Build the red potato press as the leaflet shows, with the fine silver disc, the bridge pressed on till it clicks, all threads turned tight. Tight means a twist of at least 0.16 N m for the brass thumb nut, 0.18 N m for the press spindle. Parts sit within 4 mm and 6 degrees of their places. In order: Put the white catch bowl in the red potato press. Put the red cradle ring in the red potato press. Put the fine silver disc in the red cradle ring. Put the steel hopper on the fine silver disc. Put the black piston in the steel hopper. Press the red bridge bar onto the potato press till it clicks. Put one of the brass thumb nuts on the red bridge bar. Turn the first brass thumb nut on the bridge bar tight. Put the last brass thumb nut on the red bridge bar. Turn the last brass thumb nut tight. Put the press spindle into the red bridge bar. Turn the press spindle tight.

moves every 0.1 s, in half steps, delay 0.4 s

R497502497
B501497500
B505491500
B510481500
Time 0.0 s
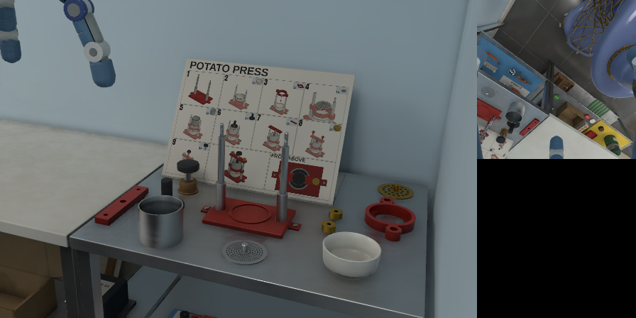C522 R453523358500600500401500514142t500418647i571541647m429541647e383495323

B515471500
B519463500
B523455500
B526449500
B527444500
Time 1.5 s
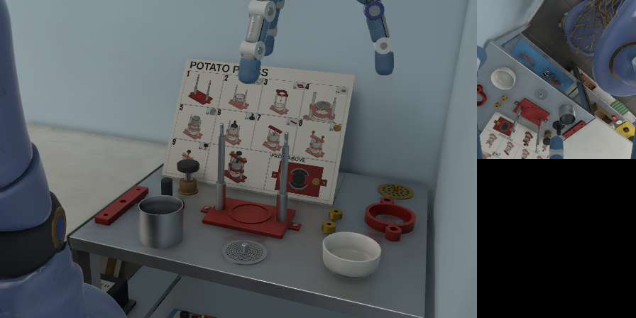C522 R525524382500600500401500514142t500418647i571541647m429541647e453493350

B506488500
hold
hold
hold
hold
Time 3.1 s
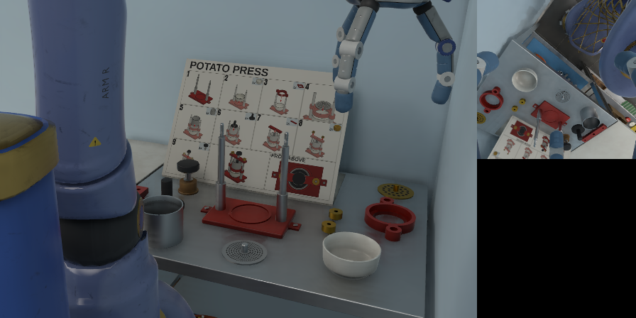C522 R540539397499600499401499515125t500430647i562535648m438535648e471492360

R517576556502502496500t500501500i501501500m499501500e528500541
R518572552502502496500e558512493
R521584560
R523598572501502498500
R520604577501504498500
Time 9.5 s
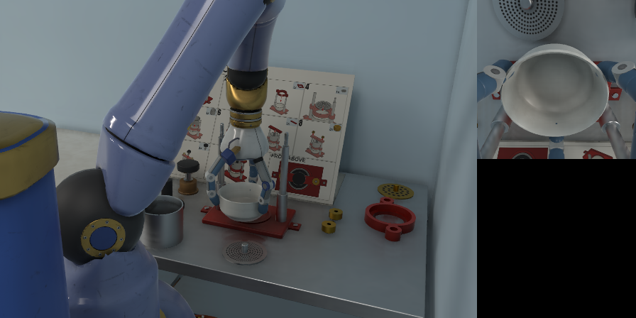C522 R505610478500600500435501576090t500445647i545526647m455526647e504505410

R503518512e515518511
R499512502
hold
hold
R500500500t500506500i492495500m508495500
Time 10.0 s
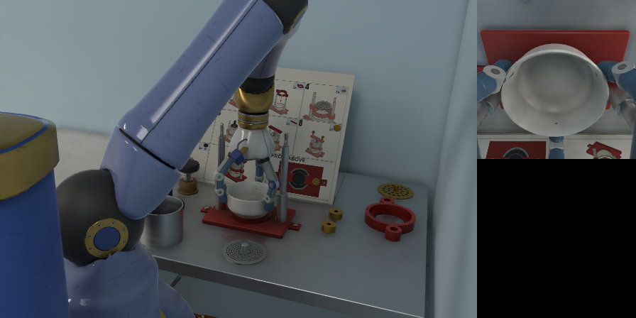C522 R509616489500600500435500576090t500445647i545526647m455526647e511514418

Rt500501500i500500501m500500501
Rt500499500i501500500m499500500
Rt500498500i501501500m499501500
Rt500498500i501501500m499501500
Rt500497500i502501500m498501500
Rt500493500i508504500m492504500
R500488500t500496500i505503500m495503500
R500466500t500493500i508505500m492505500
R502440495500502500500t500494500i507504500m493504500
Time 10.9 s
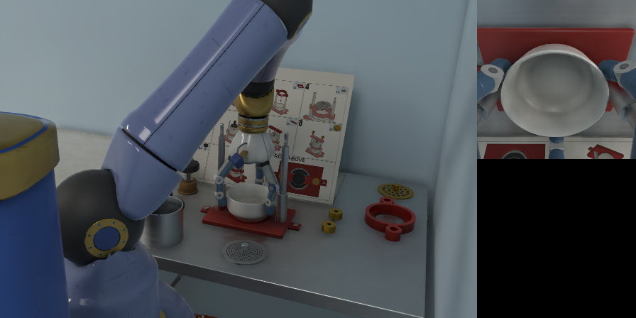C522 R509616489500600500435500576096t500442647i547527647m453527647e512514417

R508418486500512500500t500495500
R522414481500518500500
R540428485499522502500e484476473
R563454495497524501500
R589480511497524501500
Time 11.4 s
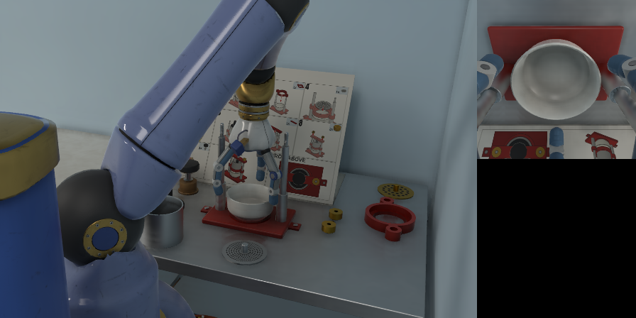C522 R510605488500600501437499578118t500432647i558533647m442533647e509510413

R609502520498524499500
R618518520500522500500e560562522
R619528514501518498500e562568519
R621538504501514498500e562574514
R619544498501510498500e553572515
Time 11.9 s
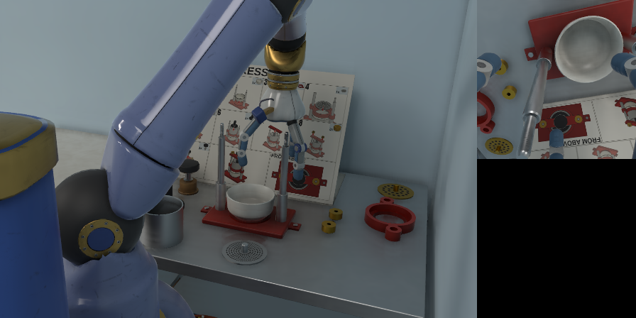C522 R528594488499600500455500589120t500432647i559534647m441534647e512511411

R617548493
R613548491e542580519
R608546494e535584524
R595540494
R571530497
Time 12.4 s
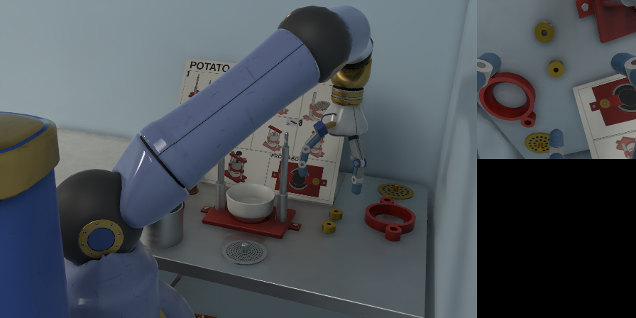C522 R561605489499600500465500594120t500432647i559534647m441534647e526530416

R545520498
hold
R506502501
hold
hold
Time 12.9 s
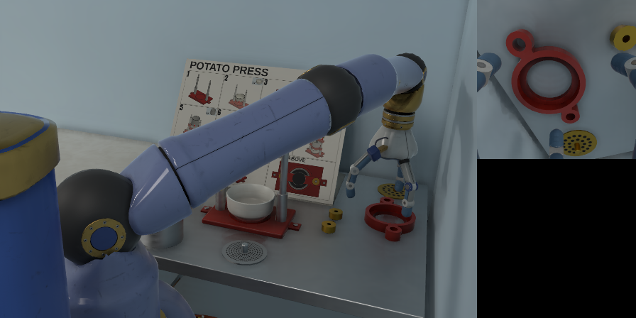C522 R580613488499600500465499594120t500432647i559534647m441534647e531548423

R506516507499500497500t500504500i497498500m503498500
R510534511t500509501i493496501m507496501
R509542510501500498500t500503500i500500499m500500499
R505538504t500502500i497498500m503498500
R502530501t500510500i486492500m514492500
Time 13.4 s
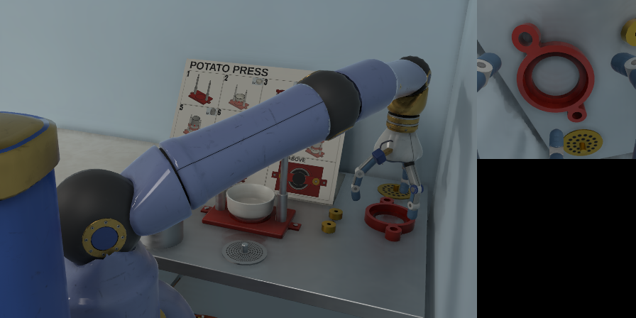C522 R581615489501600500465500594116t500434647i557533647m443533647e531549424

R500524500t500499500i497499500m503499500
R500514500i503502499m497502499
Rt500493499i507504499m492505499
Rt500497499m495503499
Ri502501500m498501500
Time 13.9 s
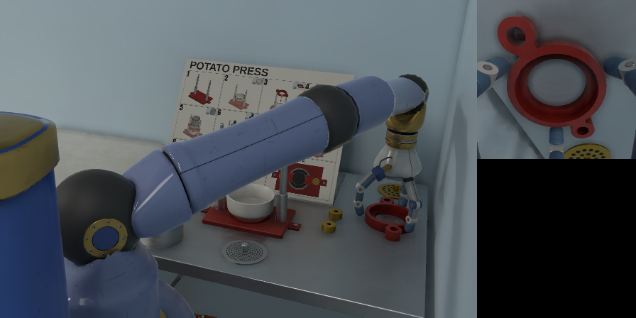C522 R582623490501600501465500594101t500440647i550529647m450529647e532554425

Rt500507500i497498500m503498500
R500498500t500509500i496497500m505497500
Rt500506500i496497500
Ri495497500m505497500
R499498502t500495500i495497500m505497500
Ri495498500m505497500
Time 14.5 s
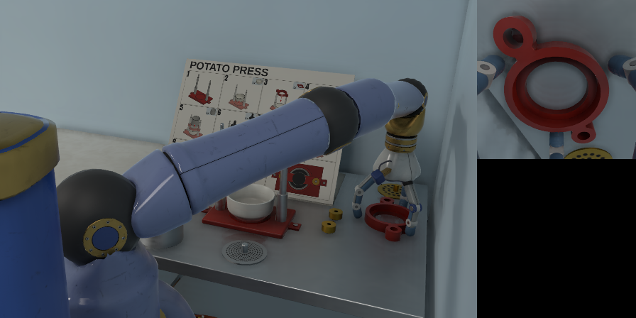C522 R582623490501600501465500594108t500439646i554531647m446531647e532554425

Ri500501500m505497500
Rt500507500i492496500m508496500
Rt500519500i478487498m521488498
Rt500529497i466480493m532482492
R498496499t500530496i464479491m535480490
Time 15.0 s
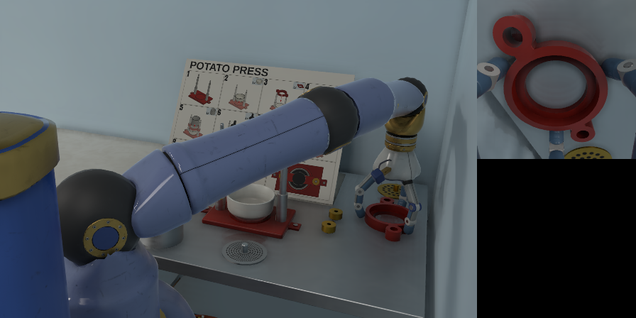C522 R582623490501600501465500594101t500438646i550529646m452528646e532554425

R496476498
R491450500
R472424505i464478491
R447410511
R428406514
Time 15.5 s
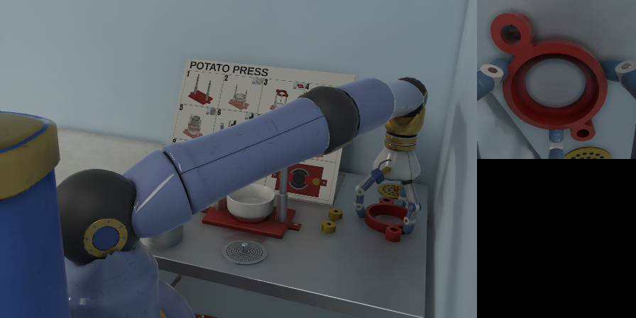C522 R582622490501600500465500594094t500443646i547528646m455526646e532553425

R417408513500498500500
R412410515500490500500
R410408515499476502500
R410410515499454502500e465444495
R409412512499434502500e466448493
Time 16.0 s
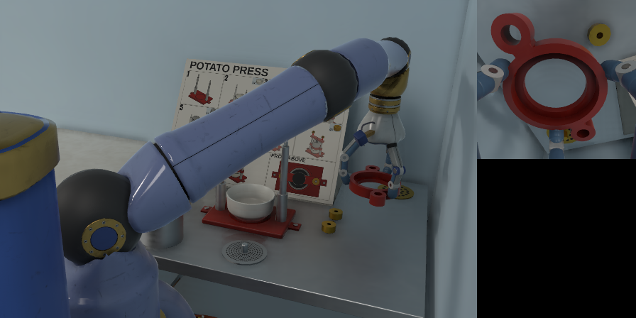C522 R568600493502600501464500593094t500443646i547528647m455526646e528537420

R406416510499418502500
R402424504498410504500
R393440494498406504500
R387460484499406502500
R388482476499414502500
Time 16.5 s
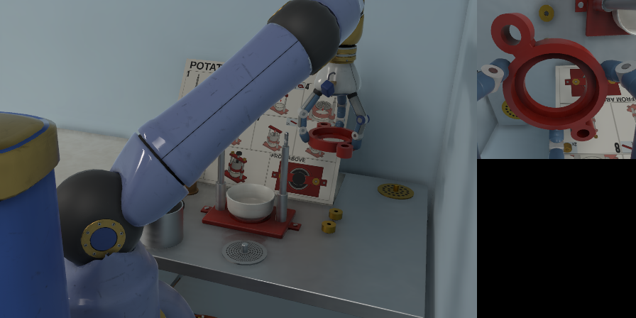C522 R545578496502600501427500568094t500443646i547528647m455526646e520522417

R397498471499426502500
R419504475499446502500
R444506479499466502500
R470504489498484504500
hold
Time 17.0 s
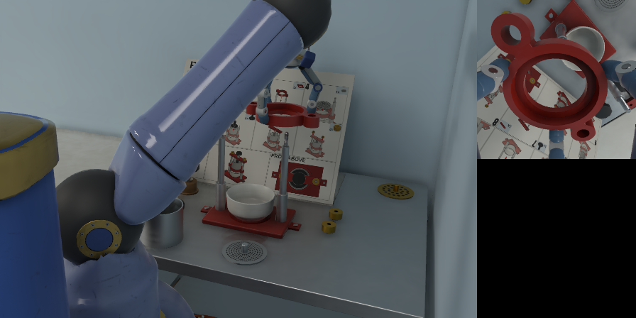C522 R517570492501600501400501498094t500443646i547528647m455526646e516514410

R498498499499498502500m535481491
hold
R500498500
R500500500
R496514500501502498500e496496498
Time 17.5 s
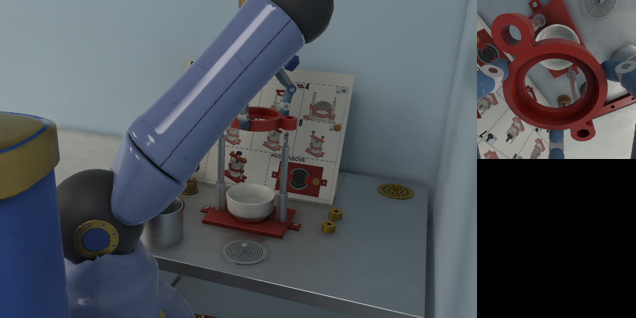C522 R509571489500600501402500481094t500443646i548528647m455526646e516513407

R493528501501504498500e497496497
R496534500
R498532499
R500520500
hold
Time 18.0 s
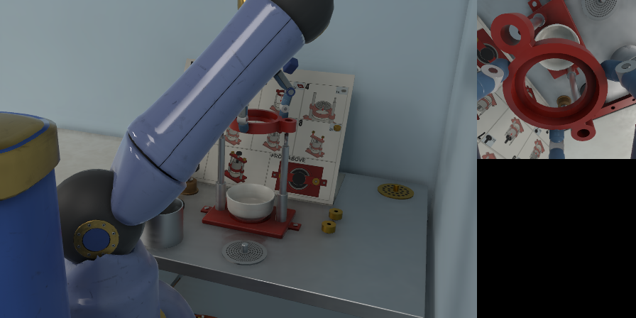C522 R508575489500600501401500483094t500443646i548528647m455526646e516513407

hold
hold
R499504497
R499514497503500499500
R501532498
R501546498
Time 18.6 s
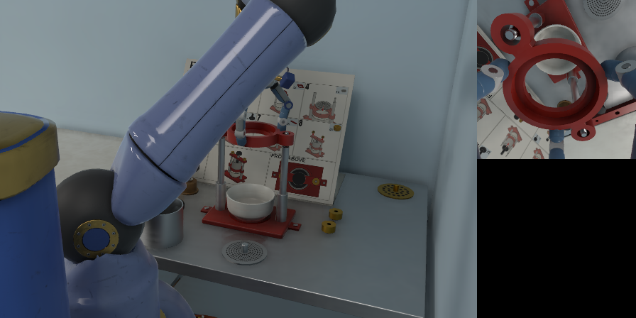C522 R508579489500600501401500483094t500443646i548528646m455526646e517514407

R500562500
R500572500
R500574500
R500568500
R498552499
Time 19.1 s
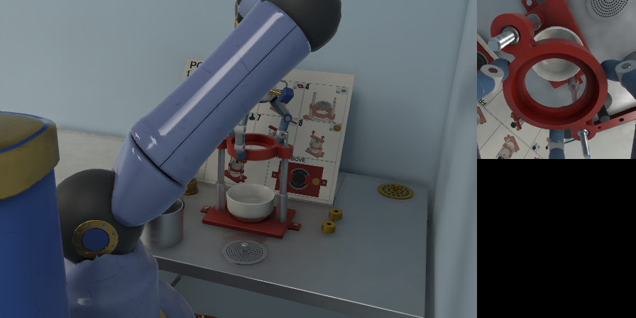C522 R508591489501600502401501483094t500443646i548528646m455526646e519516407

R500532500
R501514498
hold
hold
Ri464479491
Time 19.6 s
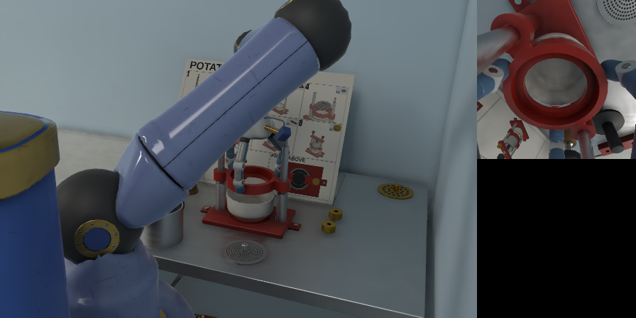C522 R508605489501600502401501483094t500443646i548528646m455526646e523522410

R500500500t500521498i472484495m526486494
Rt500507500i490494500m509495500
R500498500t500499500i501500500m499500500
Rt500499500i501501500m499501500
R500496500t500498500i501501500m499501500
R500480500t500498500i501501500m499501500
R500464500t500495500i504502500m494503500
R500472500t500495500i507504500m491505500
Rt500497500i505502500m492504500
Rm496502500
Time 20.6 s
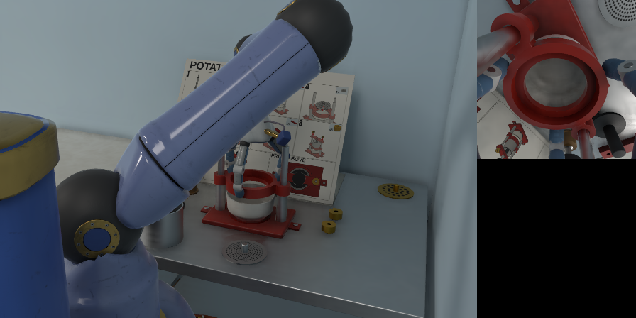C522 R508604489501600502401501483100t500439646i550530647m453528647e523521410

Rt500501500
R503496499t500508500i498499500m502499500
R519484502t500513500i493496500m507496500
R539470502500502500500i490494500m510494500
R550464487500512500500t500507500i490494500m510494500
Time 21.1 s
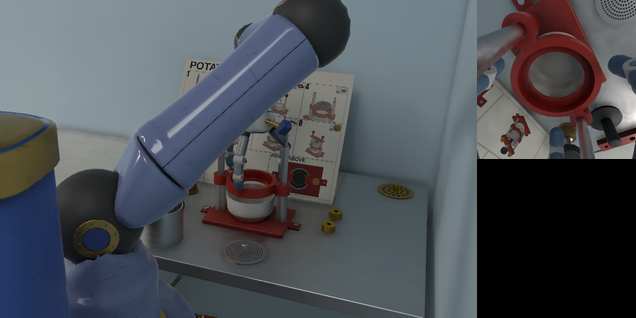C522 R508600489501600502401501483112t500436646i556532647m445532647e522520409

R550468466498524499500t500503500i490494500m510494500
R535482432498546499500t500503500i490494500m510494500
R513502407497560501500t500504500i490494500m510494500
R482524393499544502500t500506500i490494500m510494500
R459542396499518502500t500511500i490494500m511494500e469462423
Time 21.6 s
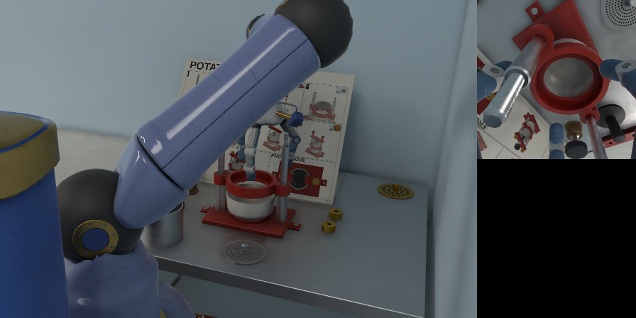C522 R518594486501600502400501491086t500449646i544526647m456526647e522519404

R448560411t500512500i489494500m511494500
R449570429497500501500t500512500i490495500m505497500
R458562451t500512500i495497500m505497500
R471546467t500503500i496498499m505497499
R486526483t500513496i483490492m520488492
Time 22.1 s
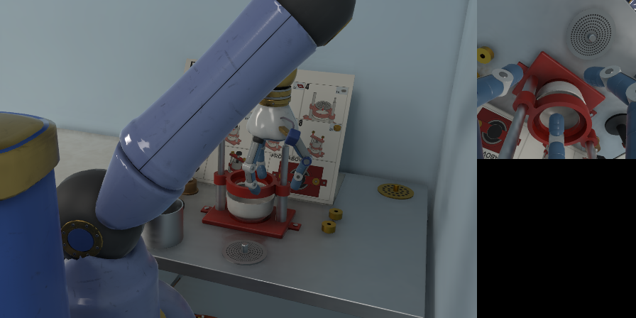C522 R514599463501600501402501521060t500458647i531518647m470518647e516509385

Rt500503500i499499500m501499500
Rt500509498i491495497m508495497
Rt500498502i508504504m491505504
R499502502t500499501i503502502m496502502
R499518506t500499501i502501501m498501501
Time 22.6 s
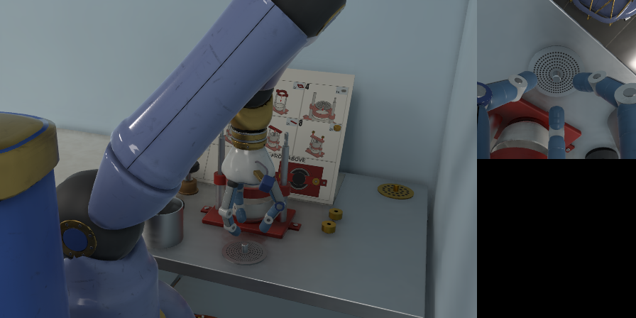C522 R506612453501600500402501521024t500475645i516509643m485508643e515508383

R498536510t500504499i494497498m506497498
R497542512499500502500t500501500i499500500m501500500
R497540507i502501501m498502501
R498532504
R500524500
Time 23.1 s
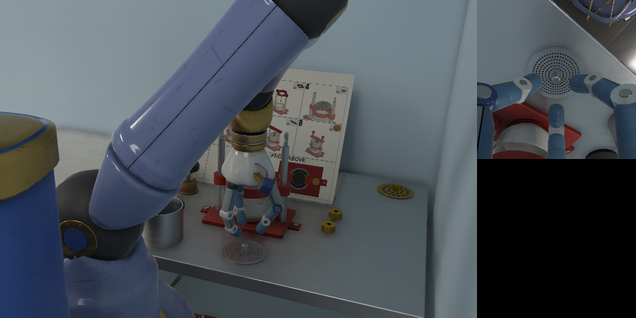C522 R506615455500600500402500521029t500476646i519511645m481511646e517509386

R500512500
R498504499m499500500
hold
hold
R502498501t500502500i498499500m502499500
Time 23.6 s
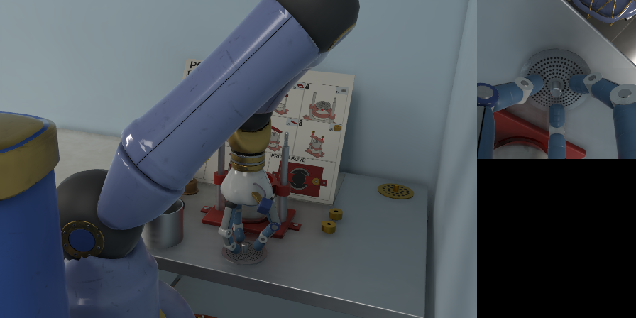C522 R506623456500600500402500521032t500476646i520512646m480512646e520513391

Rt500504500i496498500m504498500
R500498500
Rt500504500i496498500m504497500
Rt500504500i496498500m504497500
Rt500504500i496498500m504497500
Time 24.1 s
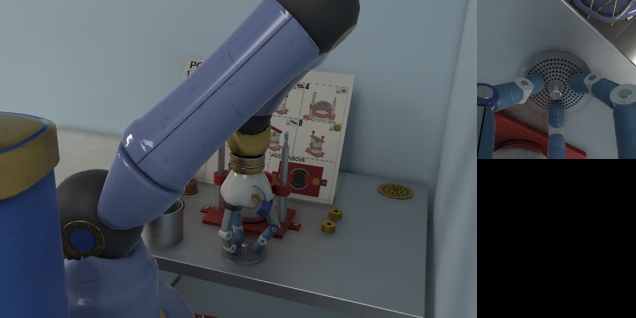C522 R506623456500600500402500521027t500478646i518511646m481511647e520513391

Rt500504500i496498500m504498500
Rt500504500i496497500m504498500
Rt500504500i496497500m504498500
Rt500504500i496497500m505498500
Rt500500501i496498500m505497500
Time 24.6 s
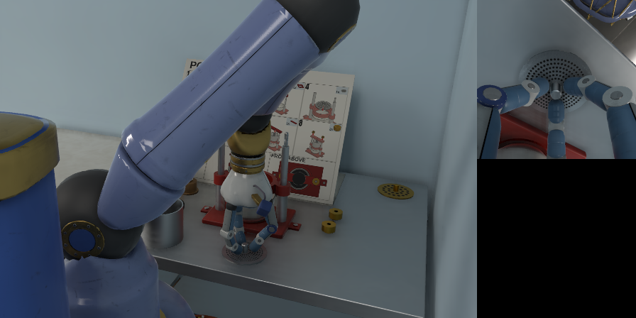C522 R506623456500600500402500521015t500484646i513508646m486508647e520513391

R500496500t500501500i499499499m501499499
R499476502500502500500t500507496i491495494m509495494
R500452504500508500500t500514493i483490489m516491489
R501422512500520500500t500518490i479488485m521488485
R501404522500532500500
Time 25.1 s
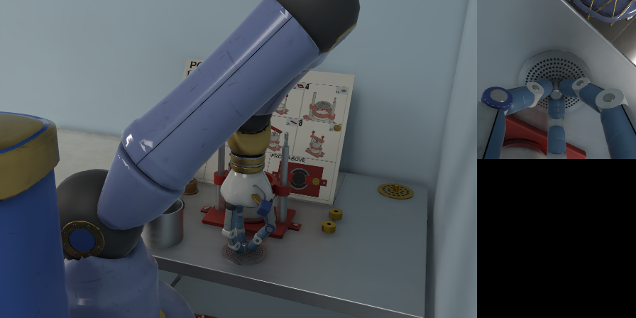C522 R506623456500600500402500521010t500486647i511506647m489506648e520513391

R501404533500540500500t500516491m519488486
R500414544499542502500
R504442565499542502500m519488487
R506470584500542500500
R510494596500540500500
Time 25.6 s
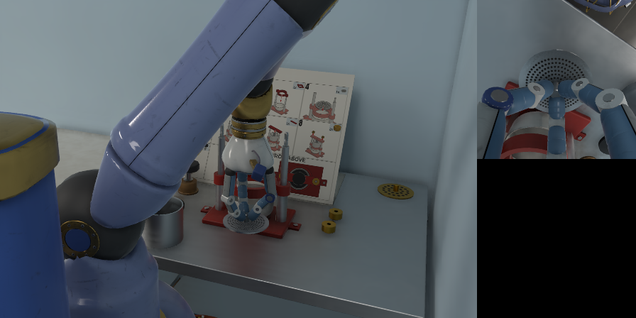C522 R506601461500600500410500544006t500488646i509505646m491505646e511505386

R512504595500536500500
R512510580500528500500
R510510557501518498500
R505506528
R502502510
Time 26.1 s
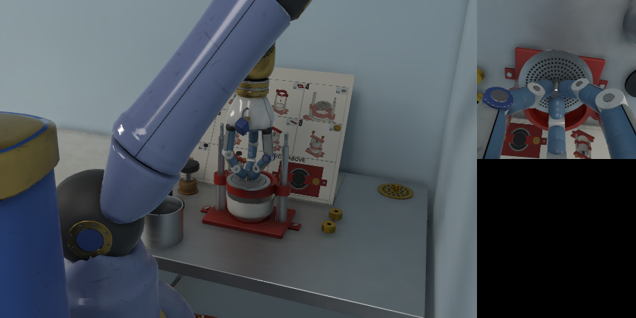C522 R508596483499600499431500572006t500488646i509505646m491505646e512508404

hold
hold
R499514502501502498500
R499526502502502496500i481488487m518488487
R499528502
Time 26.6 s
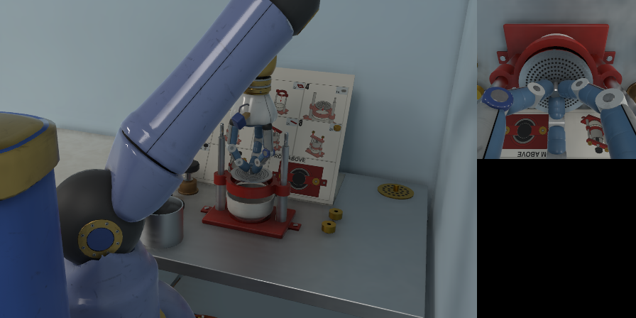C522 R509597489500600499435500576006t500488646i509505646m491505646e513512411

R498520499
R498510499
hold
R500502500
hold
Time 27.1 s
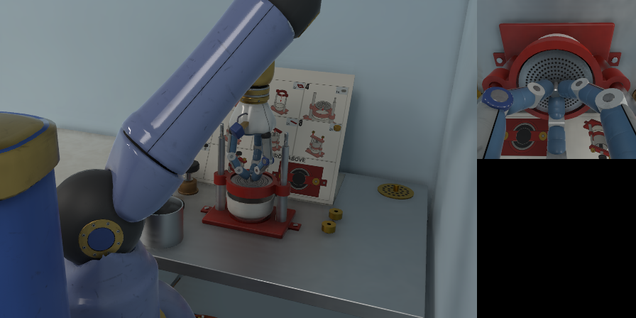C522 R509602489501600500435501576006t500488646i509505646m491505646e513513412

Rt500513493i486491491m514491491
Rt500504498i495497497m505497497
Rt500499500i501500500m499500500
Rt500499500i501501500m499501500
Rt500498500i501501500m499501500
R500500500t500498500i502501500m498501500
Rt500494500i506503500m494503500
Rt500491500i509505500m491505500
R500492500t500496500i505503500m495503500
R500480500t500494500i507504500m493504500
R496472494t500490500i509506500m491505500
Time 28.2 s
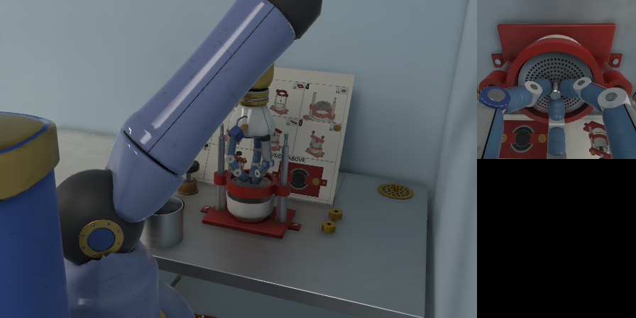C522 R509603489501600500435501576014t500483646i512507646m488507646e513513412

R488474484t500485500i514508500m486508500
R473480468t500482500i516509500m484509500e477470472
R457486450t500482500i517509500m483510500e468460459
R440492434t500482500i517510500m483510500e458456451
R426500425499500502500t500482500i517510500m483510500e453456448
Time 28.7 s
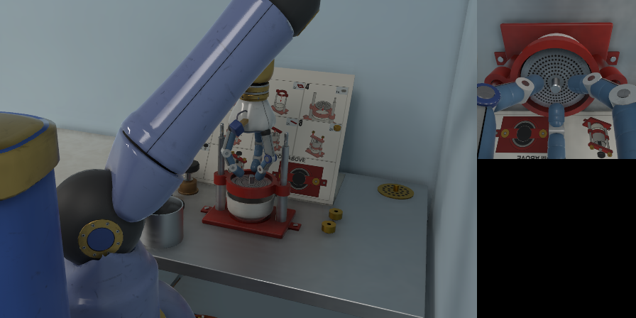C522 R508598487501600500435501576043t500469647i525514646m475514646e512511410

R415508431t500487500i513508500m487507500e449460457
R400514449e450468480
R393518465498500504500e454476499
R394518477m499501500
R411514484
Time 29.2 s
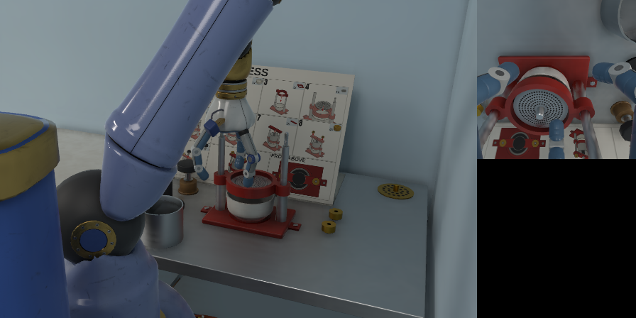C522 R492597471502600501435500576098t500442647i549528647m451528647e500499398

R431510489
R455508493
R479504497
hold
hold
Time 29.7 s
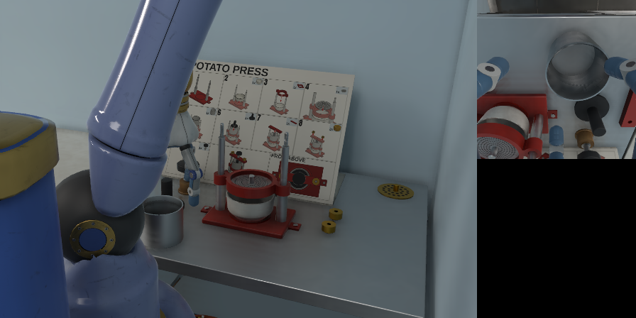C522 R469601465501600500436500577105t500440647i552530646m448530646e490495400

R500500500
R500506504500498500500t500502500i499499500m501499500
R505520513t500508500i490494500m509495500
R507536518t500502500i498499500m502499500
R505544513t500505500i493496500m507496500
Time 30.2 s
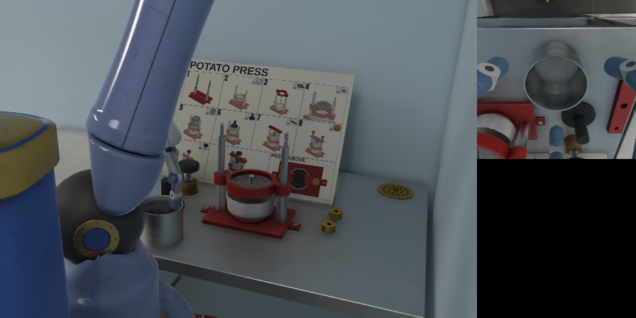C522 R465602465500600500436500577105t500440647i552530646m448530646e490495401

R501540503500498500500t500499500i502501500m499501500
R501532498
R501522498t500499500
Ri501501500
R500502500
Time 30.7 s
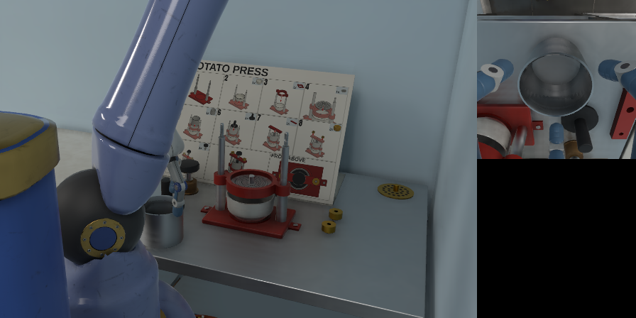C522 R466609468500600500435500576093t500445647i547527646m453527646e494499409

hold
hold
Rt500505500i496497500m504497500
R500498500
Ri496497500m504497500
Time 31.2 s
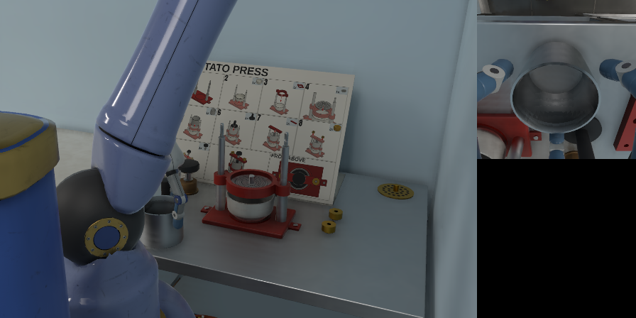C522 R466613467500600500434500575096t500444647i548528646m452528646e495500410

R500498500t500503500i495498500m505497500
Rt500504500i495498500
Rt500504500i495498500m505498500
Rt500505500i496497500m501500500
Ri495497500m506497500
Rt500513498i484490497m517490497
